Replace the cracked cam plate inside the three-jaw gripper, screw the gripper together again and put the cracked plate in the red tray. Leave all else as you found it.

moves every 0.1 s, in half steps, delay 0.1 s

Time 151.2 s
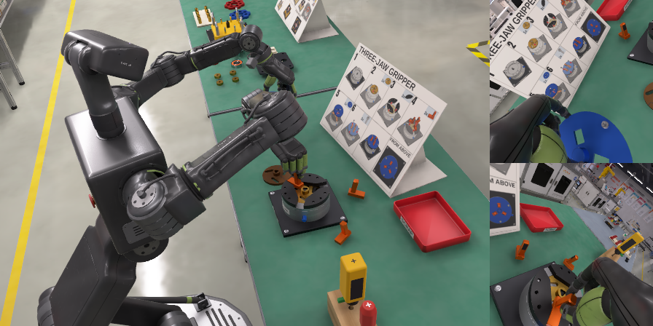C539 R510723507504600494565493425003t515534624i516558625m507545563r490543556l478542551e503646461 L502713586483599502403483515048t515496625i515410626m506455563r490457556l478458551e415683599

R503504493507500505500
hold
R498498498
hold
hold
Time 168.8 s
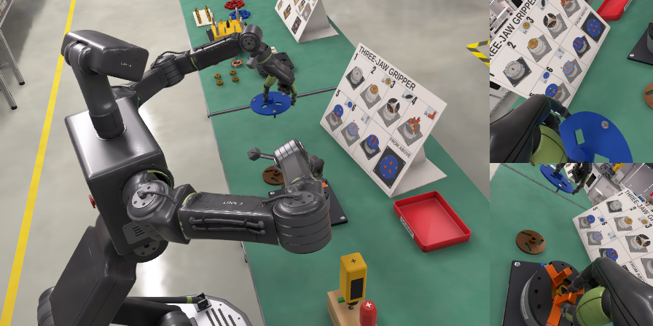C539 R512723495501600503535497593002t516535624i516559625m507545563r490543556l478542551e507655398 L502713586483599502402483514048t515496625i515410626m506455563r490457556l478458551e416683598

R499492496t500498500i500502500e498490502 L523490393500480500500
R499484496t500496500i500504500 L523490393500480500500
R498458498t500490500i500511500m500500502r500499502l500499501 L523492393500480500500
R498436492t500479500i500522500m500497504r500500504l501498505 L521492396500480500500
R506434460500510500500t499469500i499531500m500499508r500499504l500499504 L522490397500480498500
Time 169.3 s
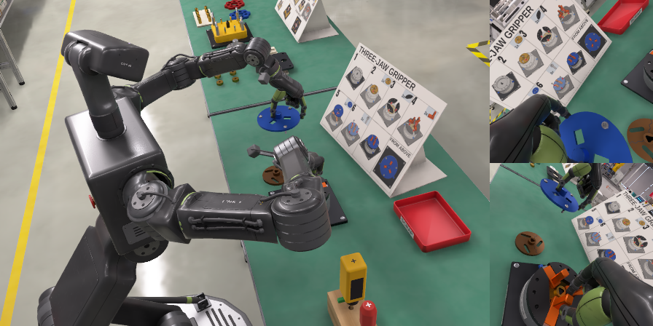C539 R512717495501600503536497593014t515527625i516567626m507544564r490542557l478541551e505651396 L509712558483599499401483496048t515496625i515410626m506455563r490457556l478458551e430684591

R513446426500522500500t500472500i499530499m500499507r500497504l501498504 L520490398500480498500
R516456409500526500500t500480499m500501506r500498504l500499504 L521490396500480500500e565486448
R517464403498526502500t500490499r500498504l501499504 L521490396500480500500
R519466402498528502500m499501502r500500502 L522492397500480500500
R519466404498528500500r500500502 L520492400500480500500
